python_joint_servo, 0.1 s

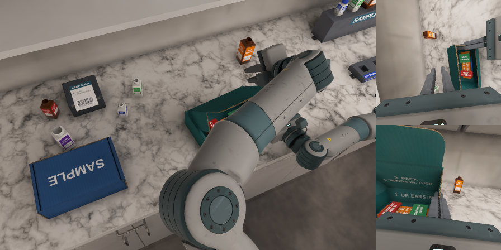R joints 63 45 -77 133 -8 -93 85, 681 -222 111, 98 -12 -18, -13 -99 -4, 2. L joints 122 5 -98 88 84 -68 -10, 691 -142 288, 62 -22 -75, -76 6 -64, 18. Torso joints 648. Base. Camera 385 333 872, 39 -33 -86, -57 -82 5
right.servo_j([1.108, 0.787, -1.347, 2.326, -0.140, -1.627, 1.482])
right.gripper.move(0.002)
left.servo_j([2.123, 0.086, -1.707, 1.529, 1.463, -1.195, -0.174])
left.gripper.move(0.018)
torso.move(0.648)
base.move(0.000, 0.000, 0.000)

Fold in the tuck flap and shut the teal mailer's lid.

right.servo_j([1.105, 0.788, -1.347, 2.327, -0.146, -1.623, 1.489])
right.gripper.move(0.000)
left.servo_j([2.118, 0.098, -1.717, 1.607, 1.431, -1.194, -0.102])
left.gripper.move(0.049)
